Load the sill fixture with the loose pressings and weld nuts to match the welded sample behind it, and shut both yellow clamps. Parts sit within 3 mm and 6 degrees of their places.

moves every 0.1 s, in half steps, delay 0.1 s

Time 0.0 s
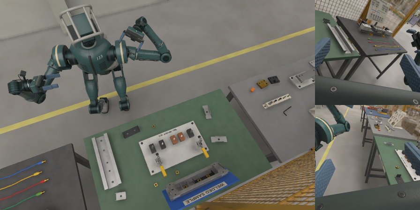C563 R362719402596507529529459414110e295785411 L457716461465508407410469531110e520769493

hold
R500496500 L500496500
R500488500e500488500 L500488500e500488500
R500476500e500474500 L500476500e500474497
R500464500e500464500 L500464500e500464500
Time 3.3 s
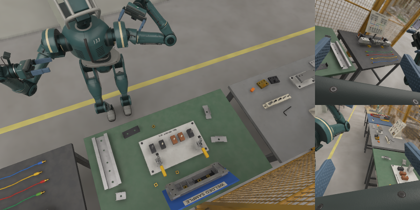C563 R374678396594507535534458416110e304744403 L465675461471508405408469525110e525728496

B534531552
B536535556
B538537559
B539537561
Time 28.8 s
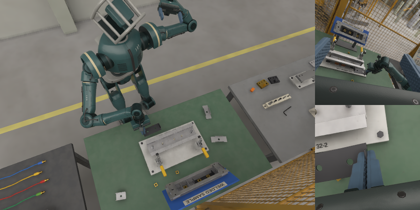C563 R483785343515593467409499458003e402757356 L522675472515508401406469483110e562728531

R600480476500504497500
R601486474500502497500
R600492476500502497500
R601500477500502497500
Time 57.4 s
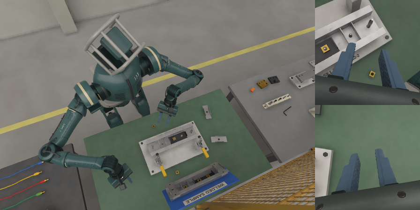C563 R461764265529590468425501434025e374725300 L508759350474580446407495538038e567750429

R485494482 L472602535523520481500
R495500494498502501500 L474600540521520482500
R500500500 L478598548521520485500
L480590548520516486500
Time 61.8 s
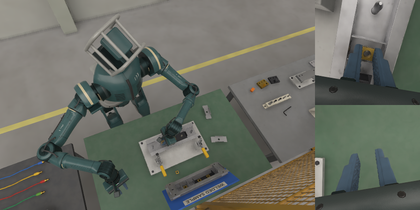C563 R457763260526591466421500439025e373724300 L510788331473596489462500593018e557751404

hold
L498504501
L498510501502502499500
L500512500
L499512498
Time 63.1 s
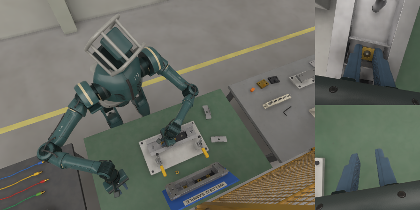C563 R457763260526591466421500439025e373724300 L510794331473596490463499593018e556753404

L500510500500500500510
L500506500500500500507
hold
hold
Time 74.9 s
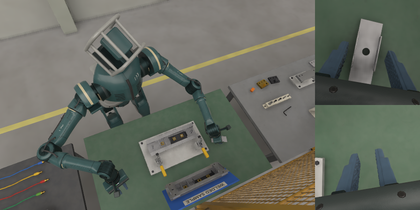C563 R457763260526591466421500439025e373724300 L610804341549587501501500400058e561751412

L506526500
L503516500
hold
hold
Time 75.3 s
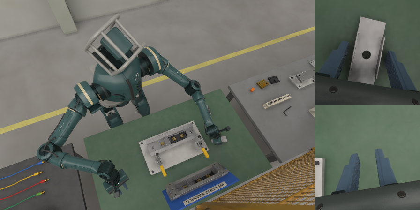C563 R457763260526591466421500439025e373724300 L611809341549587501501500400058e560752411

L500500500500500500460
L501500502500500500460
L501500502500500500460
L500500500500500500460
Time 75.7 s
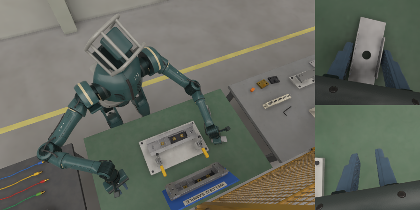C563 R457763260526591466421500439025e373724300 L611809341549587501501500400041e560752411

L500500500500500500490
L500500500500500500490
L500500500500500500490
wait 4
L499482498500504500500
L494462500500510500500
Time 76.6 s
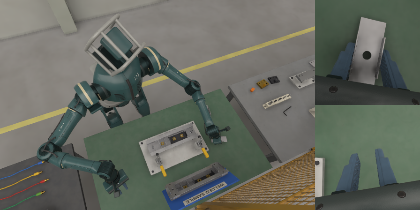C563 R457763260526591466421500439025e373724300 L611809341549587501501500400040e560752411

L481454506500520500500
L465456508500530500500
L456462513500534500500
L451466513501536502500
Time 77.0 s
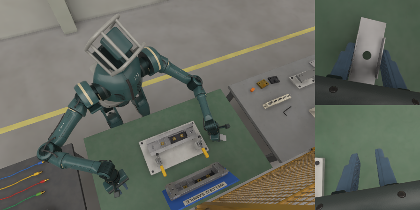C563 R457763260526591466421500439025e373724300 L606799342549587492483500401040e564750419

L448470513501536502500
L446472514500536500500
L446474514500536500500
L445472512501536502500
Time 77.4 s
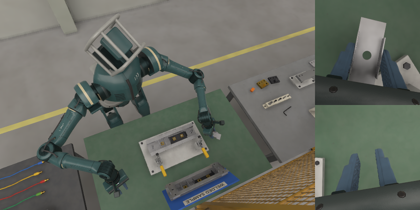C563 R457763260526591466421500439025e373724300 L594793345545587479457500410040e568748431

L445472510501536502500
L445472510500536500500
L444474511500536500500
L441476508500538500500
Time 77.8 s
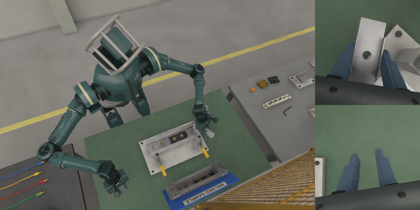C563 R457763260526591466421500439025e373724300 L582786348537587468434500425040e569746439

L440476506500536500500
L440478506500536500500
L439480505502536499500
L440486501500534500500
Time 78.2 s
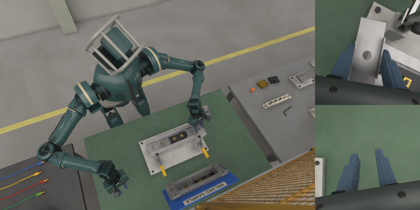C563 R457763260526591466421500439025e373724300 L569781350528587459416501446040e570743445

L455500499501528502500
L470514499501520502500
L483512499500510500500
hold
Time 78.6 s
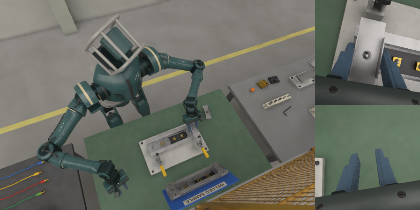C563 R457763260526591466421500439025e373724300 L560782349519587455407501462040e570743446

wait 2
L502502499
L502508499501502502500
L500512500
L500512500
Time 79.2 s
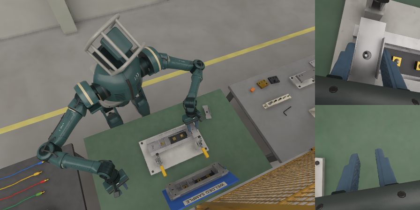C563 R457763260526591466421500439025e373724300 L560783349519587455407501463040e570744446

L500510500498500501500
L500510500
L501510502
L500512500
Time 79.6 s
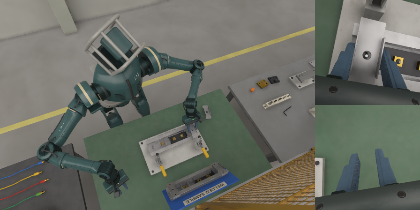C563 R457763260526591466421500439025e373724300 L560785349518587454407500463040e569744447

L500512500
L500510500
L500510500
L500510500
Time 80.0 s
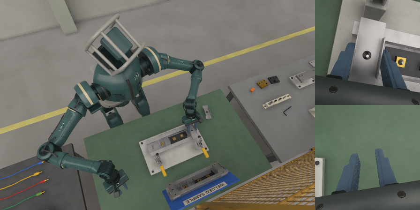C563 R457763260526591466421500439025e373724300 L560788349518587454407500463040e569745447

L500512500
L500512500
L500510500500500500511
hold
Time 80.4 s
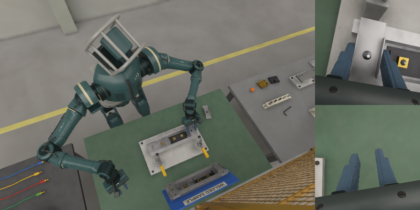C563 R457763260526591466421500439025e373724300 L560790349518587454407500463040e569746447

L500502500
hold
hold
hold
L500480500
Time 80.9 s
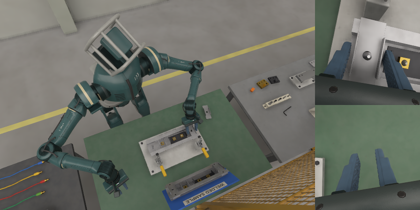C563 R457763260526591466421500439025e373724300 L560791349518587454407500463051e569746447

L500460503
L501452520
L505460540501502502508
L518484561503506500500
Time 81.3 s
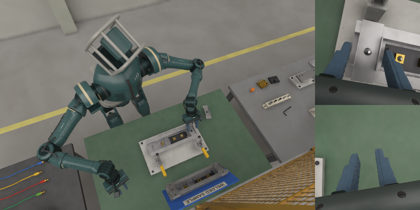C563 R457763260526591466421500439025e373724300 L560783352518587455407500464052e569744449

L532506578503508500500
L543520582504510502500
L553524578504512502500
L561524572504512502500
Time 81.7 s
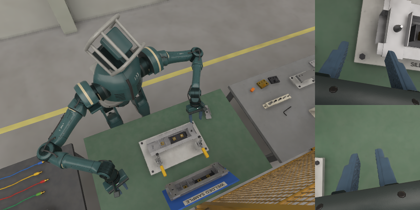C563 R457763260526591466421500439025e373724300 L568785369514589456405500470059e567736466

L565524568504510502500
L568524565504510502500
L570524564504510499500
L570526564504510499500
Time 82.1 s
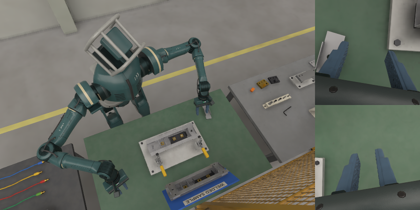C563 R457763260526591466421500439025e373724300 L582790383509590457403500478059e563727478

L565530558504510502500
L548532541503508500500
L529532525
L513520512
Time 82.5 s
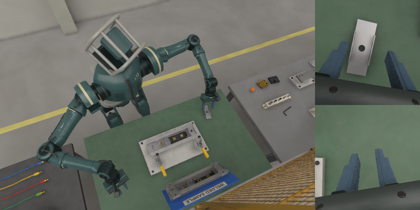C563 R457763260526591466421500439025e373724300 L595797394507591458401500484059e561723482

hold
hold
hold
L501516492
L501532486500502500500
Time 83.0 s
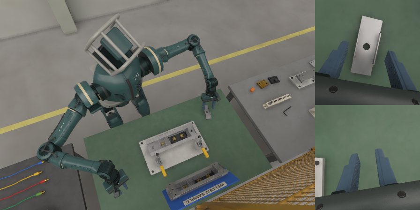C563 R457763260526591466421500439025e373724300 L596798395507591459401500484059e561724482

L501536489
L501530492
L500528494
L499526496
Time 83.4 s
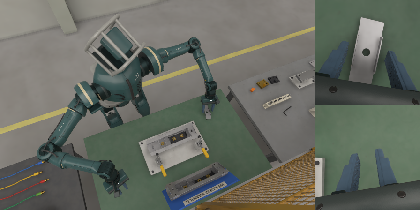C563 R457763260526591466421500439025e373724300 L596805393507591459401500485059e563728479

L500516497
hold
hold
L500498500500500500460
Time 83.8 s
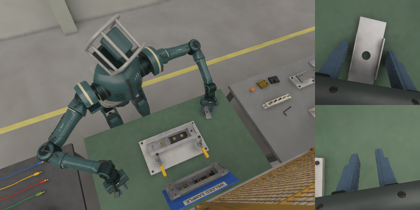C563 R457763260526591466421500439025e373724300 L596809392506591459401500485059e563730478

L500498500500500500460
L500500500500500500460
L500500500500500500460
L500500500500500500490
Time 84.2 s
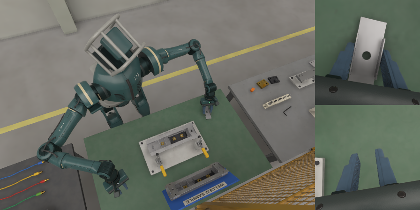C563 R457763260526591466421500439025e373724300 L596808392506591459401500485040e563730478

L500500500500500500490
L500500500500500500490
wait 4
L497478500
L492454499
L466436494499496498500
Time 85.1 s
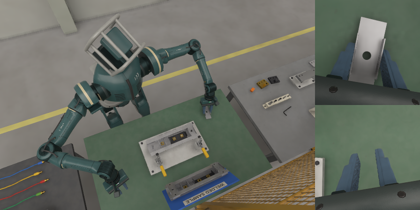C563 R457763260526591466421500439025e373724300 L595807392506591459401500485040e563729478

L441432489499494498500
L425436480500494500500
L417448470498494501500
L414458463498494501500
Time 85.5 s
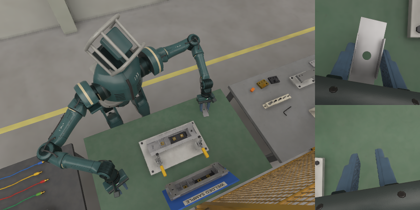C563 R457763260526591466421500439025e373724300 L584793389509591459402501481040e561723482

L413464459500494500500
L412470454500494500500
L411474450498494501500e524534451
L412478446498494501500
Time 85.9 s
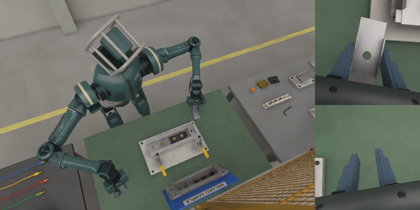C563 R457763260526591466421500439025e373724300 L565785381511590459403501476040e563727478

L415480443500494500500
L417484442500494500500
L416484438498494501500
L417486436498494501500
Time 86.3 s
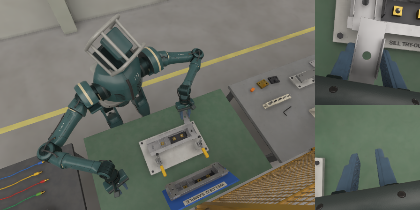C563 R457763260526591466421500439025e373724300 L547780369513590459404501472040e569737460

L420490437500494500500
L422492435500494500500
L419492432499494498500
L421494431499494498500
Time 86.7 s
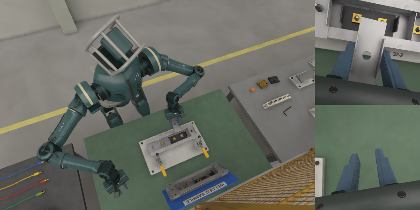C563 R457763260526591466421500439025e373724300 L529778355515590459405501467040e568747433

L421498431498494501500e456508383
L425500430498496501500e461482395
L426502429500496500500e454478400
L425506427500498500500e445488407
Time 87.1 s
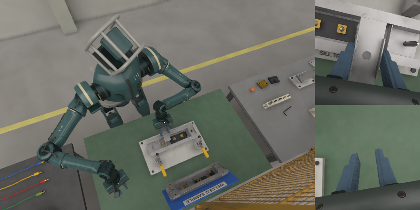C563 R457763260526591466421500439025e373724300 L512777340517590460407501463040e560749407

L428512430e448480420
L446520446e462482446
L465522464
L483516483
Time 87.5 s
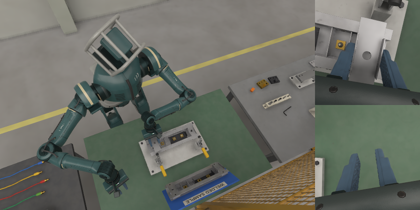C563 R457763260526591466421500439025e373724300 L497780325518590460408502462040e549745389

hold
hold
hold
hold
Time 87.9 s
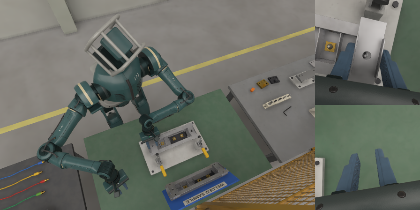C563 R457763260526591466421500439025e373724300 L495782323517590460407501462040e547745387

hold
L500502500
L500508500
L498510501500502500500
L500510503
L500510503
